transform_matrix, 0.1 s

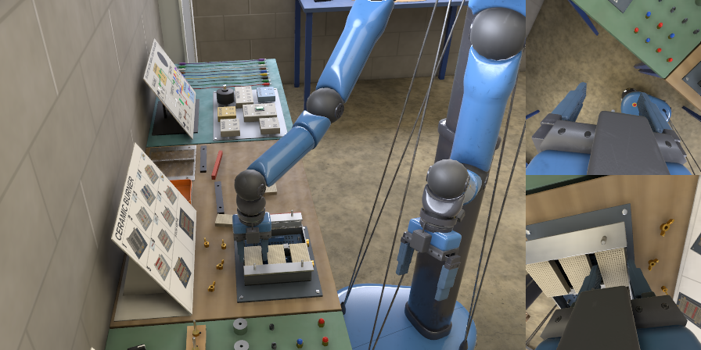R 576 41 892, 0 1 -100, 95 -31 0, 50. L 349 416 1050, 23 18 -96, 18 -97 -14, 94. Base. Camera 932 1017 1841, -31 -77 -56, -92 38 -2
right matrix: 0.306 0.952 0.003 0.576 0.952 -0.306 0.005 0.041 0.006 0.001 -1.000 0.892; gripper: 0.050
left matrix: 0.955 0.180 0.234 0.349 0.139 -0.974 0.179 0.416 0.260 -0.138 -0.956 1.050; gripper: 0.094
base: 0.000 0.000 0.000

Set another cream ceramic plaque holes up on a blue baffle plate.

right matrix: 0.306 0.952 0.003 0.576 0.952 -0.306 0.006 0.041 0.006 0.001 -1.000 0.899
left matrix: 0.955 0.180 0.235 0.349 0.139 -0.974 0.179 0.416 0.261 -0.138 -0.956 1.050
